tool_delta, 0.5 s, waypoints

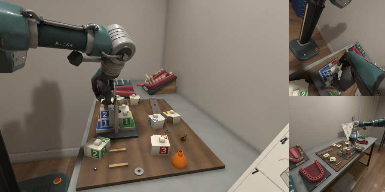R -133 201 470, 5 100 5, -64 0 77, 14, tips 18 27 106, 17 68 108, 6 44 73, -10 41 64, -21 40 57. Camera 1151, 2 34 94, 100 -5 0

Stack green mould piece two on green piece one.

R551425505495494446501t500500500i500500500m499500501r500499502l500499503
